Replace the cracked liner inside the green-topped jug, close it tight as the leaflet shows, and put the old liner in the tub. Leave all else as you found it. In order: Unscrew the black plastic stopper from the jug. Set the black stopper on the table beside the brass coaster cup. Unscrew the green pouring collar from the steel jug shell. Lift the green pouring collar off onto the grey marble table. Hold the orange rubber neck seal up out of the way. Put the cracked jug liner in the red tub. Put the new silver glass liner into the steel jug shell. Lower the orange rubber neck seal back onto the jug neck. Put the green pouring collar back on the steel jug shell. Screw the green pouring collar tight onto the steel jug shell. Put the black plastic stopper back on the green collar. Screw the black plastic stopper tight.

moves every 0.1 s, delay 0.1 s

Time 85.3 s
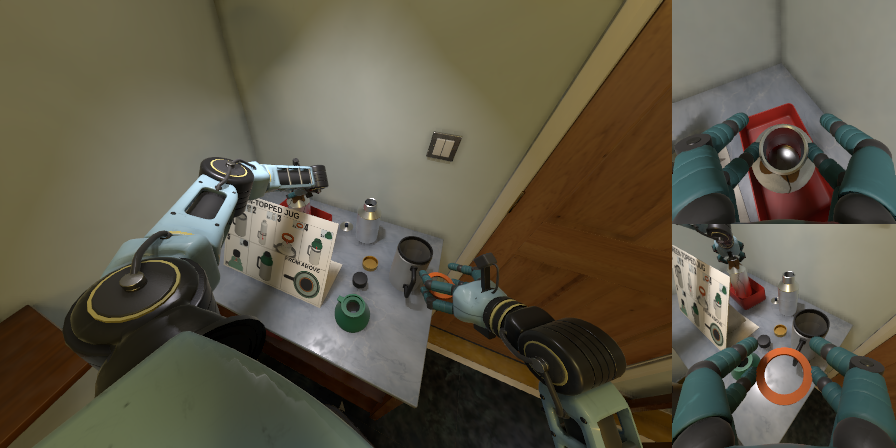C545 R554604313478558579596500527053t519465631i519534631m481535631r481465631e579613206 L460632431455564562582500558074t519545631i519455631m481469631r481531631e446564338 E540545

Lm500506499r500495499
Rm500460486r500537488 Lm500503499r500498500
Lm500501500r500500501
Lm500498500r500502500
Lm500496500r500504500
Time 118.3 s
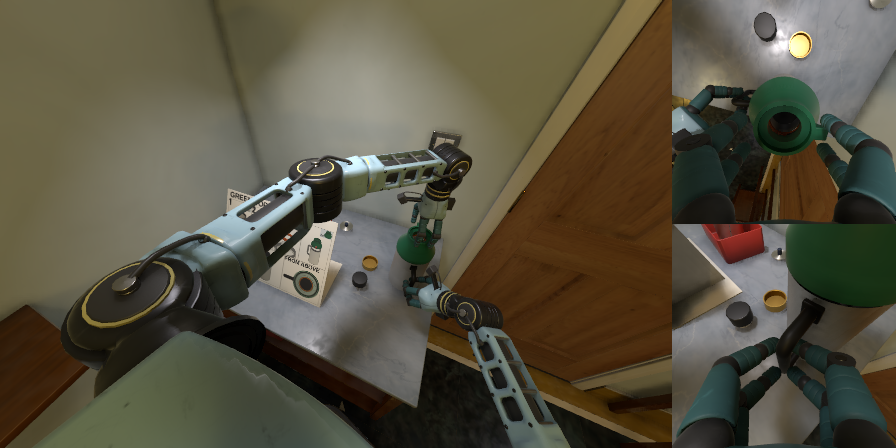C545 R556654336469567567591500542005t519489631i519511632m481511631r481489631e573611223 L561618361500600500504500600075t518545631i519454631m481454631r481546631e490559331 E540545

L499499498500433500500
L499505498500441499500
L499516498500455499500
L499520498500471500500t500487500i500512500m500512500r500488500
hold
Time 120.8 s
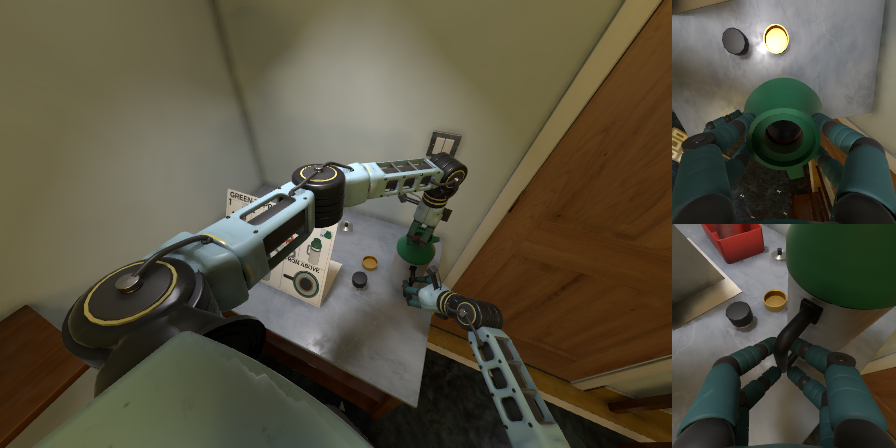C545 R556654336469567567591500542006t519489631i519511632m481511631r481489631e573611223 L562624361500600499566500576055t519535630i519464631m481463631r481536631e491562330 E540545

L498500498501566500500
Rt500501499 L499500499501565500500
L499500499501565500500
L499500499500565500500
L499499499500555500500
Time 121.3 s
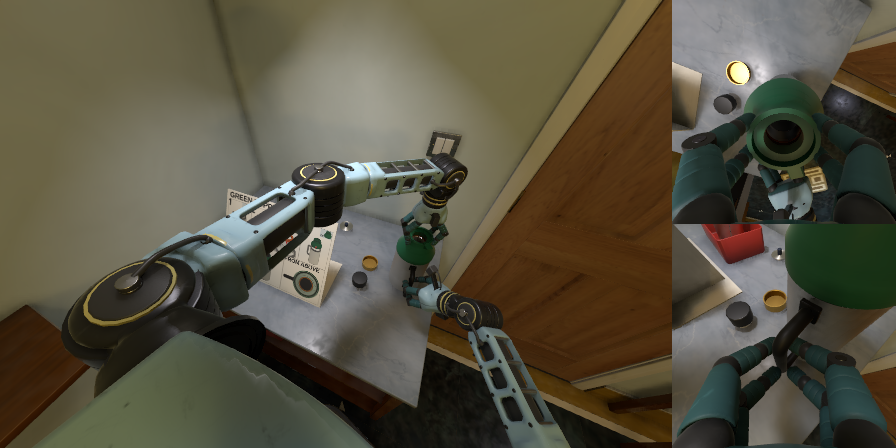C545 R556654336469567567591500542006t519489631i519511632m481511631r481489631e573611223 L562624361500600500599500487055t519535630i519464631m481463631r481536631e491561330 E540545

L498499499500536500500
L498499498501518500500t499488498i501519497m501520497r501481497
L498498498t500501500i500501500m500501500r500501500
L499493498500497500500t500502500i500498500m500498500r500502500
L499483499500488500500t500504500i500496500m500496500r500504500
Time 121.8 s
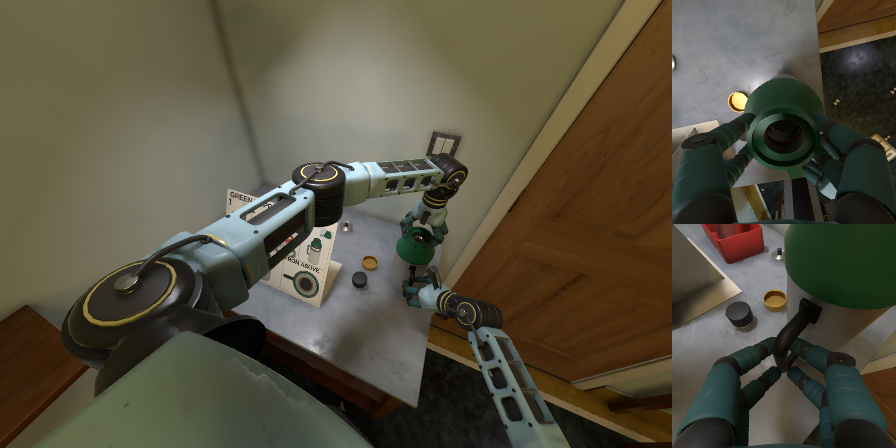C545 R556654336469567567591500542006t519489631i519511632m481511631r481489631e572611223 L561624361500600500579500439057t519536630i519463631m481462631r481537631e491561330 E540545

L499479498500474499500t500508500i500491500m500491500r500508500
L499484498500456499500t499509501i500491500m500491500r500509500
L499493498500442500500t499506501i500494500m500495500r500506500
L499498499500434500500i500498500m500499500r500502500
L500500499500433500500
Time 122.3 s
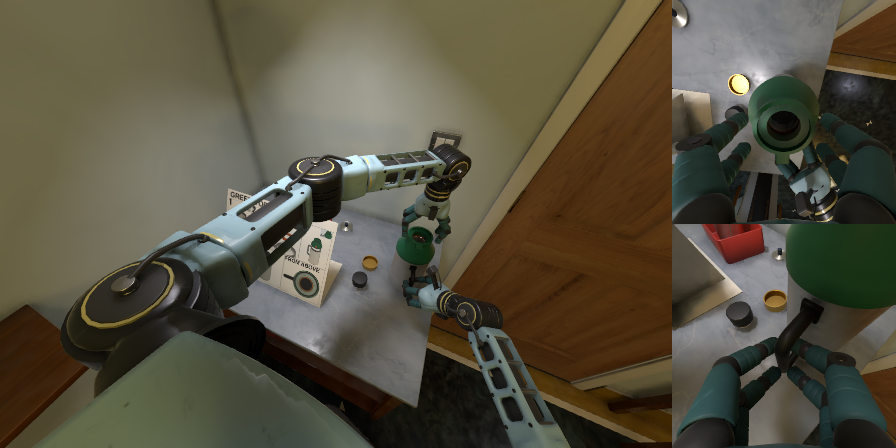C545 R557654337469567567591500542005t519489631i519511632m481511631r481489631e573611223 L562619361501600500598499480076t519546631i519454631m481453631r481546631e490559331 E540545

L500500498500432500500
L499499498500432500500
L499499498500432500500
L499499498500432500500
L499499498499432500500
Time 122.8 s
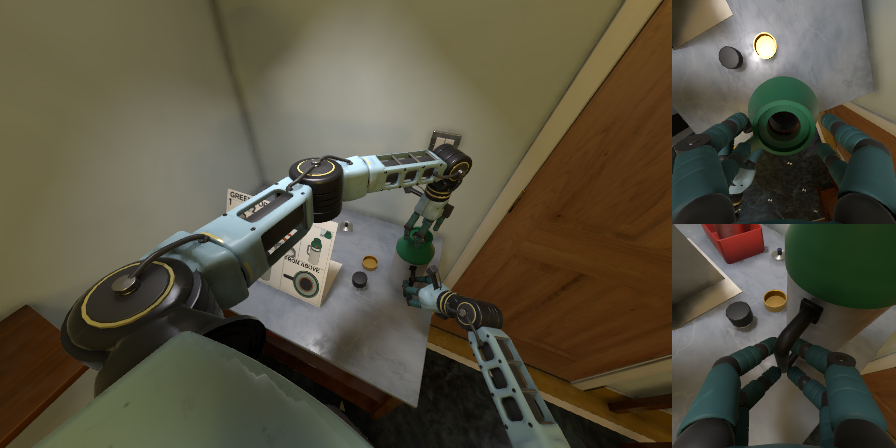C545 R556654336469567567591500542005t519489631i519511632m481511631r481489631e573611223 L562619361500600501568499573076t518546631i519454631m481454631r481546631e490559331 E540545

L499499498499433500500
L499499498500433500500
L499500498500432500500
L499499499500432500500
L499505499500440500500
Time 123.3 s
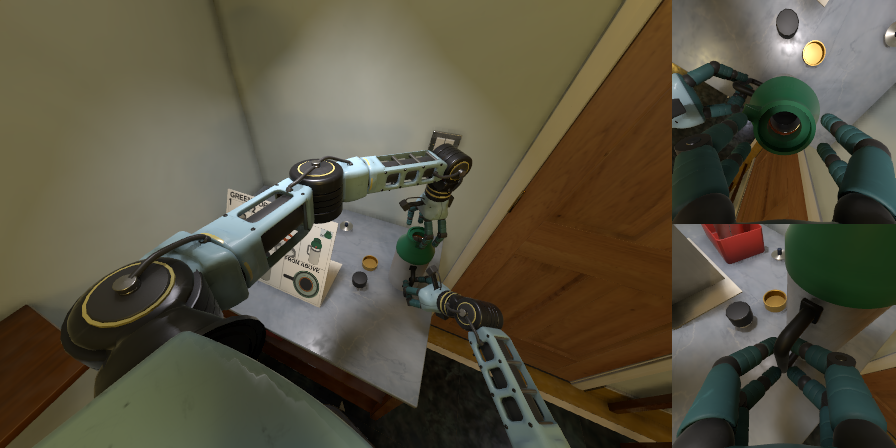C545 R556654336469567567591500542005t519489631i519511632m481511631r481489631e573611223 L562619361500600500473500596076t518546631i519454631m481454631r481546631e491560331 E540545

L499516499500455500500
L499520498500472500500t500489500i500511500m500512500r500488500
L499514498500486499500
L499504498500496499500t500489500i500511500m500512500r500488500
L499500498500502500500t500499500i500502500m500502500r500498500
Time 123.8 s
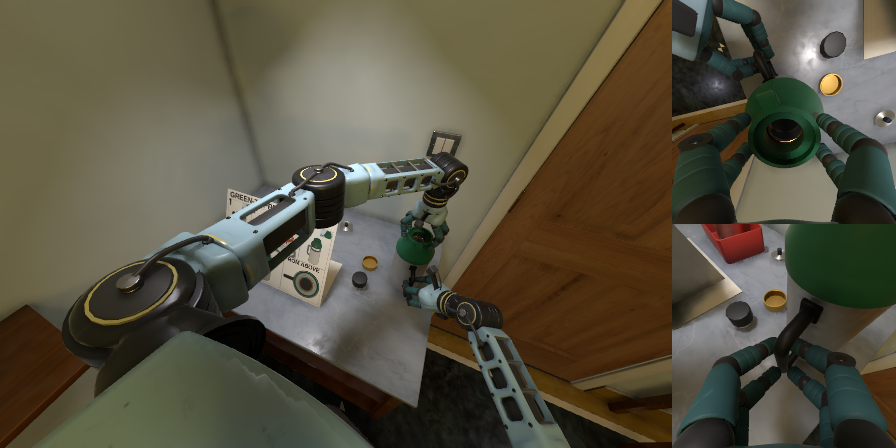C545 R556654336469567567591500542005t519489631i519511632m481511631r481489631e573611223 L561624361500600500421500562063t518539631i519460631m481461631r481539631e491562330 E540545

L499499498500516500500t500490499i500515498m500516498r500485498
L500500498500536500500t500480496i500530493m500531493r500470493
L499500498500554500500t500475494i500537489m500538489r500462489
L499500499501563500500
L499499498501566500500r500464489
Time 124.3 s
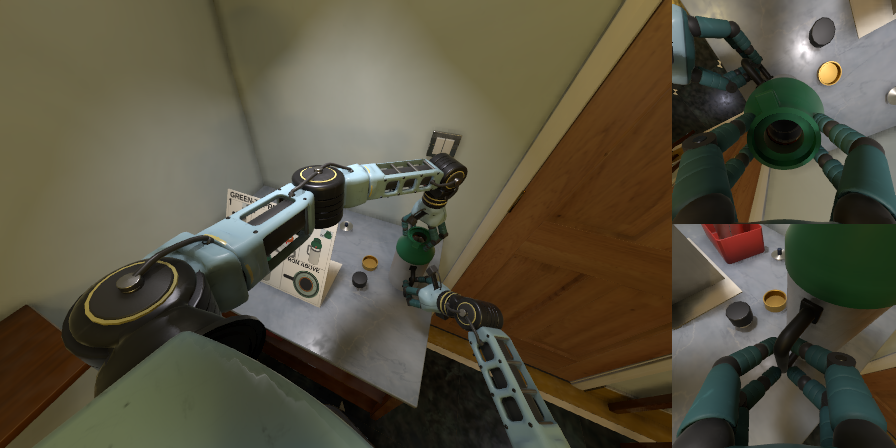C545 R556654336469567567591500542005t519489631i519511632m481511631r481489631e573611223 L561624361500600500447500585056t519536631i519464631m481463631r481536631e491562330 E540545

L499499498501566500500m500537488
L499499498500566500500
L499499499501566500500
L499499499501566500500
L499499499501566500500
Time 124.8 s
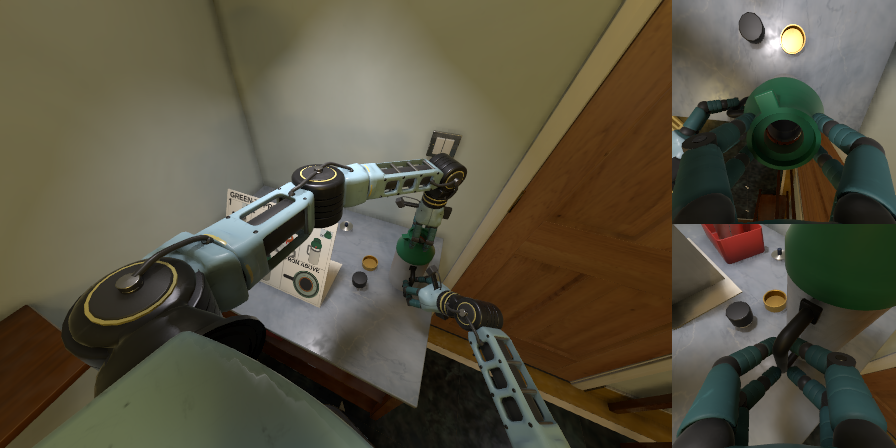C545 R556654336469567567591500542005t519489631i519511632m481511631r481489631e573611223 L561625361500600500542500591056t519536631i519464631m481463631r481536631e491562330 E540545

L499499498501566500500
L499499498501567500500
L499499499501567500500
Rt500500501 L499499499501566500500
L499499499500566500500
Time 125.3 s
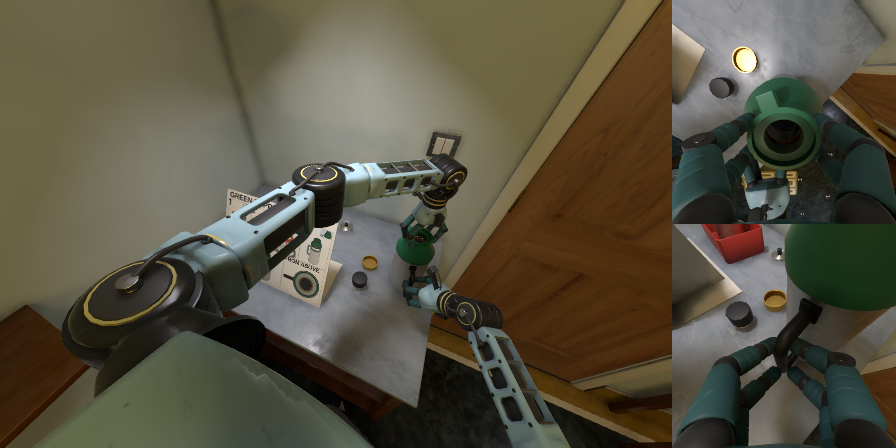C545 R556654336469567567591500542006t519489631i519511632m481511631r481489631e573611223 L561625361500600500599500514056t519536631i519464631m481463631r481536631e491562330 E540545

L499499498500566500500
L499499499500555499500
Rt499502499 L499499499501534499500
Rt499503498
Rt499505498
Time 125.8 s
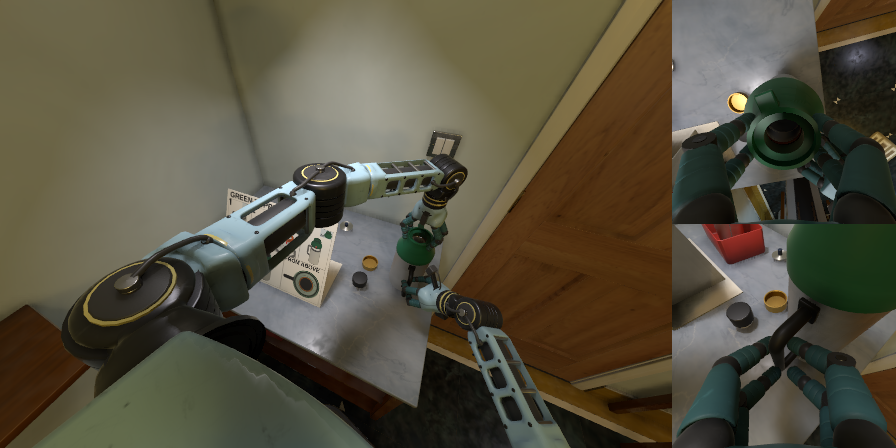C545 R556654337468567567591500542010t519485633i519511632m481511631r481489631e573611223 L562625361500600500576500435056t519536631i519464631m481464631r481536631e491561330 E540545

Rt499507497 L498499500500502500500
Rt499508497
Rt499509496
Rt499509496
Rt499510496 L498499500501501500500t499488499i500519497m500519497r500481497
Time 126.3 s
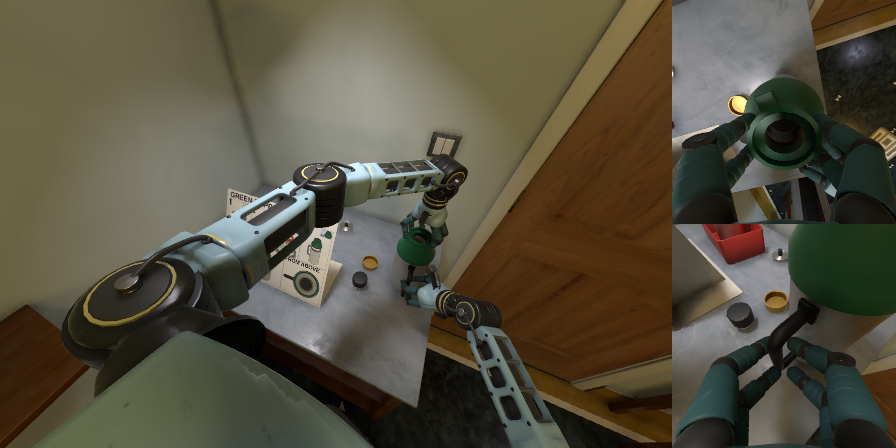C545 R556654337468567567591500542010t519485632i519511632m481511631r481489631e572611223 L562625361500600500575499433056t520536631i519464631m481464631r481536631e492561330 E540545

Rt499510496 L498499500501499500500t500499500i500499500m500499500r500499500
Rt499510496 L498498499501497500500t500502500i500498500m500498500r500502500
Rt499509496 L498497499500496500500t500503500i500496500m500495500r500503500
L498491498500495500500t499506500i500493500m500493500r500505500
L498481498500494500500t499506500i500493500m500493500r500506500
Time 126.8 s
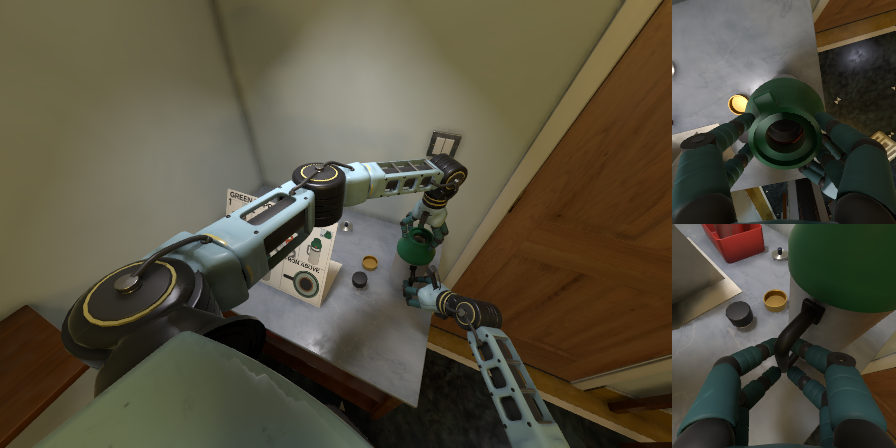C545 R556654336469567567591500542003t518492629i519511632m481511631r481489631e572611223 L562625361500600500577500437062t520539631i519462631m481461631r481540631e491561330 E540545

Rt500502500 L489472496500493500500t498505500i500495500m500495500r500504500
Rt500500501 L475467495500491500500t499502500i500498500m500498500
Rt501499501 L459470493500490500500t499500500
Rt501498501 L447479492500489500500t500499500r500499500
Rt501497501 L441493491499488501500
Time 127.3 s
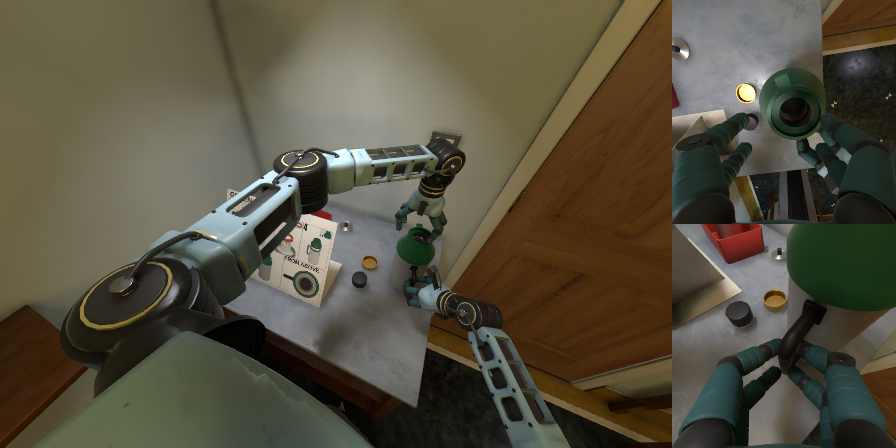C545 R556654337468567567591500542001t518494629i519511632m481511631r481489631e572611223 L555614360501600501584500446073t519545631i519456631m481455631r481545631e481557335 E540545

Rt500496502 L440507491499487501500
L447522491498487501500t500494500i500505500m500505500r500495500
L456537492498487501500
Rt500499500 L467548494499487501500m500505500r500495500
L476555495499487501500t500496500i500505500m500505500r500495500
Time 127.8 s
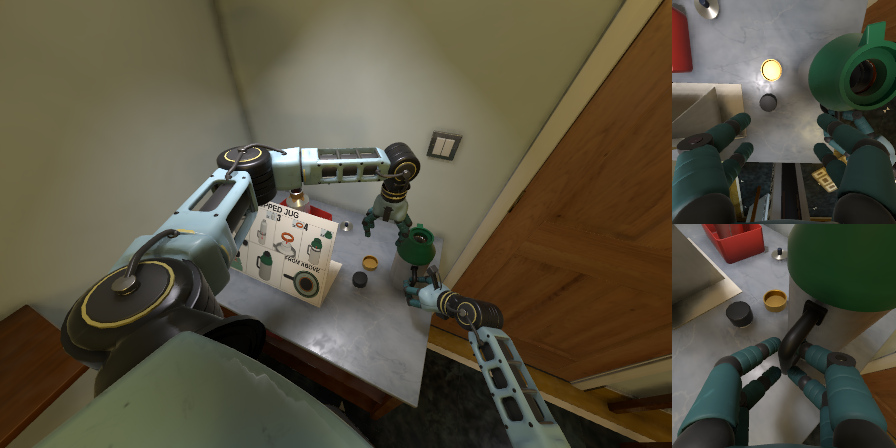C545 R557654337469567567591500542005t518490631i519511632m481511631r481489631e573611223 L532618357501600501592500462066t519541631i519459631m481458631r481541631e457559340 E540545

Rm500499499 L482559496500488500500t500496500i500505500m500505500r500495500
L487560496500488500500t500488499i500517498m500517498r500483498e498519496
L488561497500489500500t500496500i500506500m500506500r500494500e503519496
L490560497500489500500t500502500i500498500m500499500r500502500
L490557497500490500500
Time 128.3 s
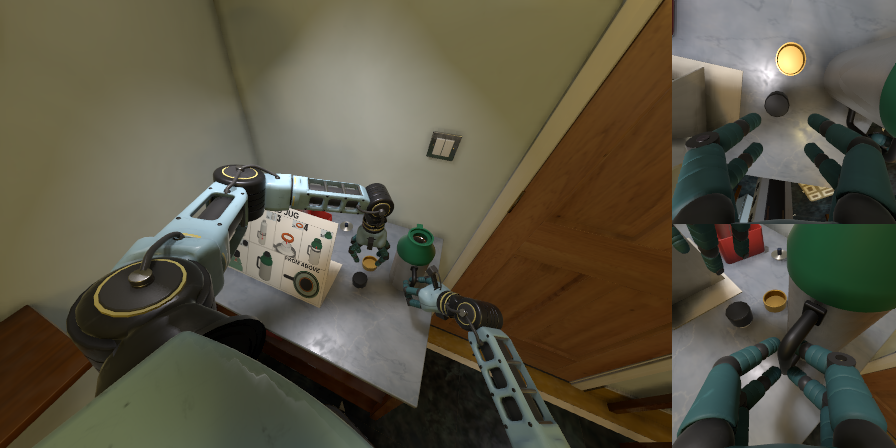C545 R557655337469567567591500542005t518489631i519511632m481511631r481489631e573611223 L524644356500600500598500480044t519531630i519471631m481470630r481529631e452568338 E540545

L492549497501491499500
Rm500499500 L494535498501494499500
L497519498i500499500
hold
hold
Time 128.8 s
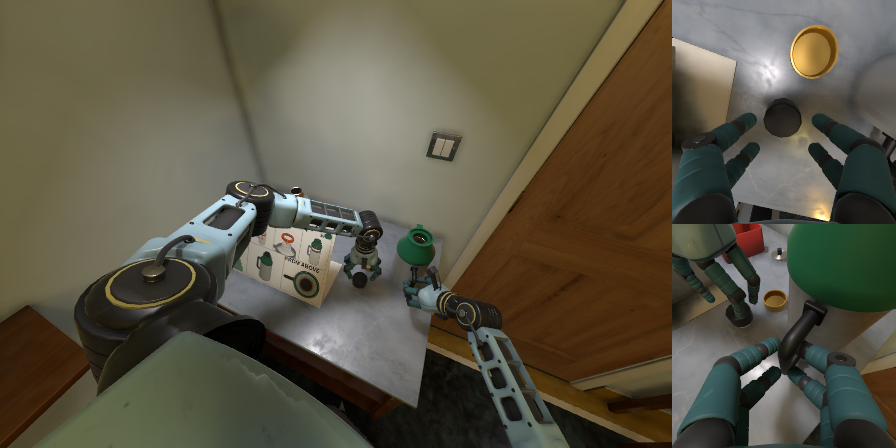C545 R557655336469567567591500542005t518489631i519511632m481511631r481489631e573611223 L521664355500600500600500491057t519537631i519464631m481464631r481536631e454575336 E540545

hold
hold
hold
hold
hold
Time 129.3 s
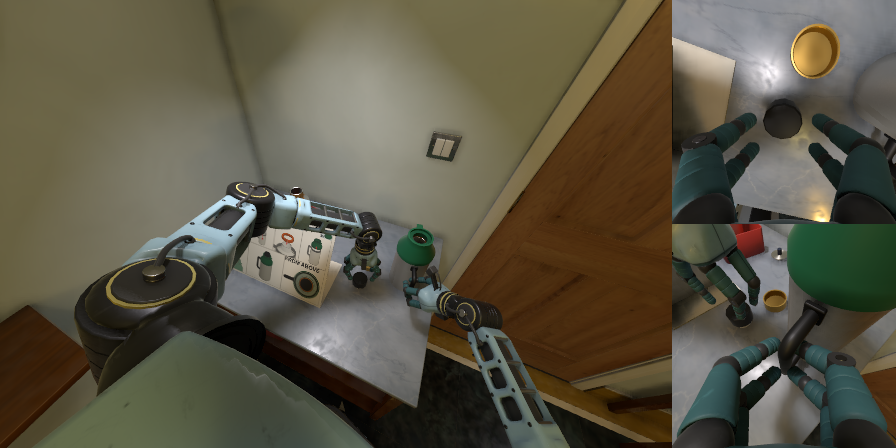C545 R557655337469567567591500542005t518489631i519511632m481511631r481489631e573611223 L521664355500600500600500491057t519537631i519464631m481464631r481536631e454575336 E540545

hold
L500499499
Rm500498500 L501499499
hold
hold
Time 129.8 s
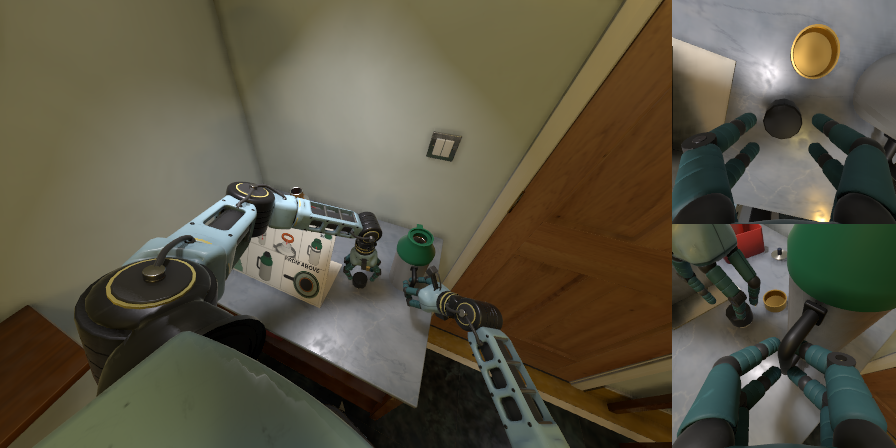C545 R557655337469567567591500542005t518489631i519511632m481511631r481489631e573611223 L521664355500600500600500491057t519537631i519464631m481464631r481536631e454575336 E540545

L500499499
hold
Rm500499500 L499500499
L499507499
L498514499
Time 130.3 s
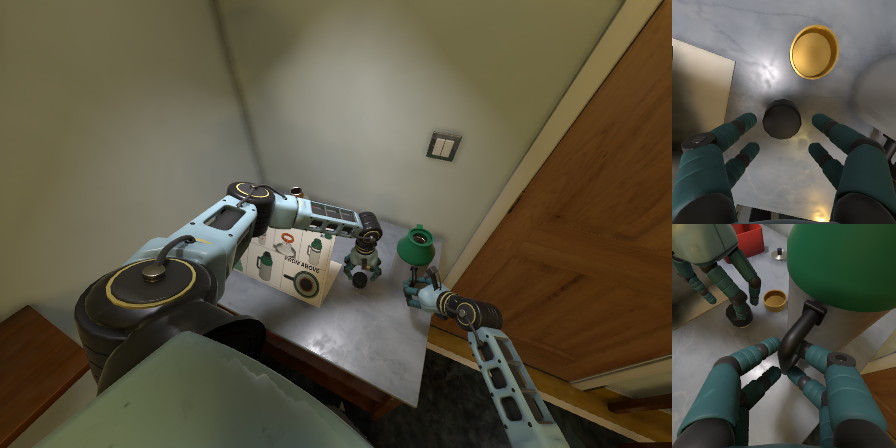C545 R557655337469567567591500542005t518489631i519511632m481511631r481489631e573611223 L521664355500600500600500491057t519537631i519464631m481464631r481536631e454575336 E540545

L498518499
L498517499
L499516499
L499515499t500494500i500506500m500506500r500494500
Rm500499499 L500511499t500488500i500512500m500512500r500488500
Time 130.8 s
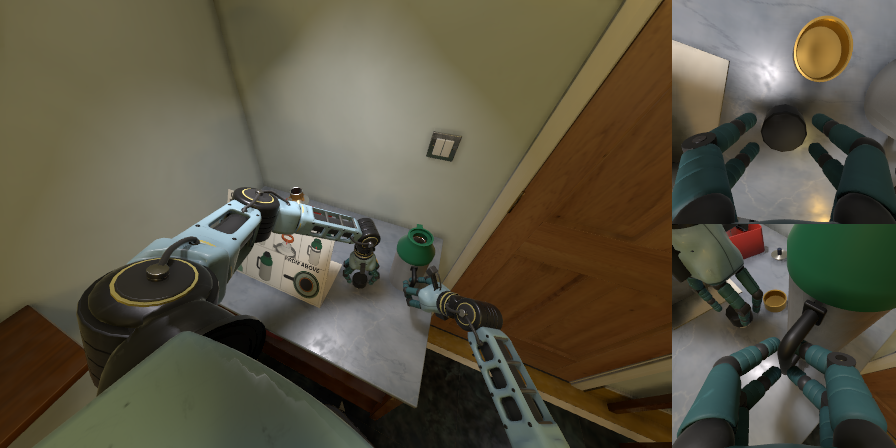C545 R557655337469567567591500542005t518489631i519511632m481511631r481489631e573611223 L520671356500600500600500491057t519537631i519464631m481464631r481536631e456579335 E540545

Lt500488500i500512500m500512500r500488500
Lt500498500i500504500m500504500r500496500
Lt500491498i500515496m500515496r500485496
Lt500482494i500528489m500529489r500472489
Lt500476491i500535484m500536484r500463484
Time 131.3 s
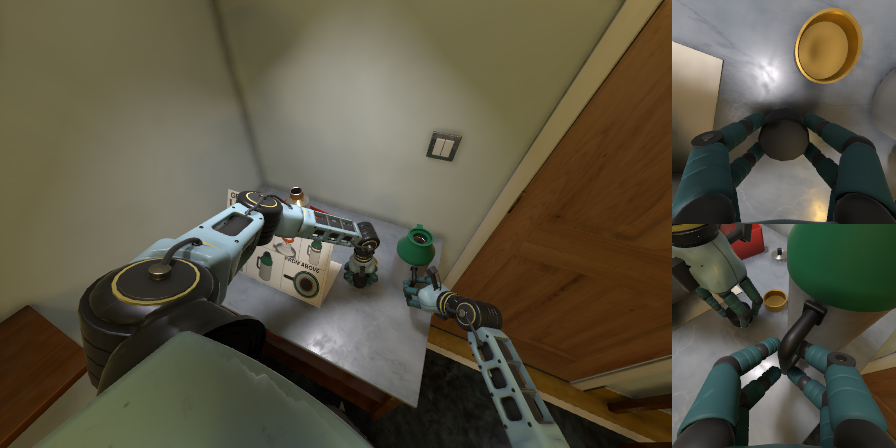C545 R557655337469567567591500542005t518489631i519511632m481511631r481489631e573611223 L520674356500600500600500491038t519527631i519473631m481473631r481528631e457580334 E540545

Lr500465484
L500498498500498500500
L500492498500493500500
L500484499500487500500
Rm500499500 L501477500500482500500
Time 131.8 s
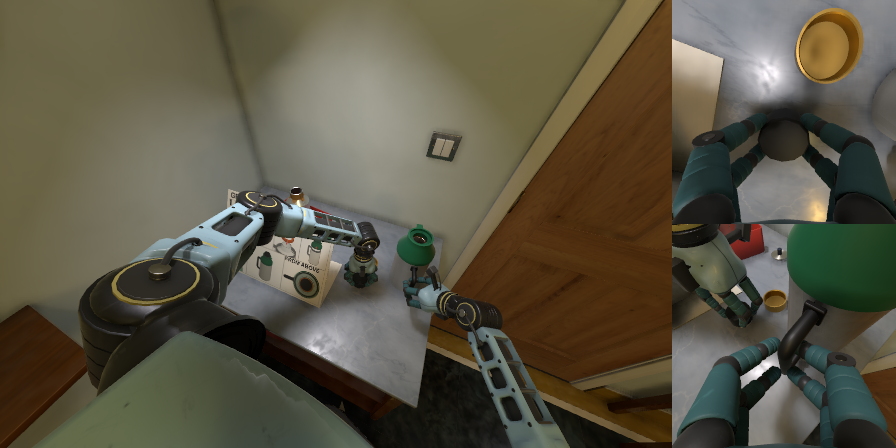C545 R557655337469567567591500542005t518489631i519511632m481511631r481489631e573611223 L521673355500600500600500494033t519524630i519475630m481475631r481525630e457580334 E540545

L502473501500479500500
L504471503500477500500
L506471505500476500500
L508472506500476500500
L509473506500476501500
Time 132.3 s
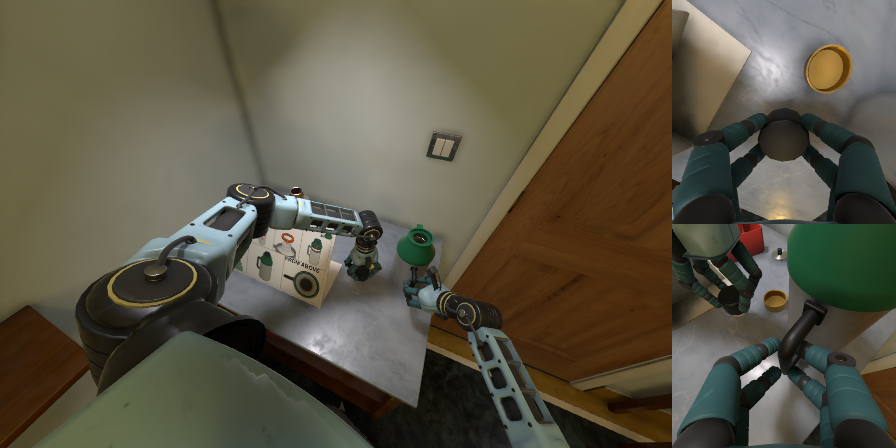C545 R557655337469567567591500542005t518489631i519511632m481511631r481489631e573611223 L522662357501600500597499525033t519524630i519475630m481475631r481525630e454576336 E540545

L509473507500476500500
L509472507500476500500
L509472507500476500500
L509472507500477500500
L509473507500477500500
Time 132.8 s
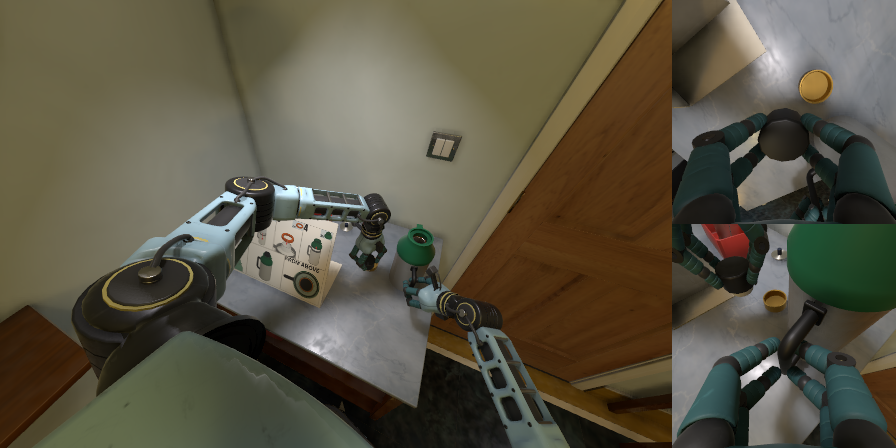C545 R557655337469567567591500542005t518489631i519511632m481511631r481489631e573611223 L525651360500600501582499558033t519524630i519475630m481475631r481525630e456572337 E540545

L509473507500477500500
L509473507500476500500
L509472507500476500500
L509472507500476500500
L509473506500476500500
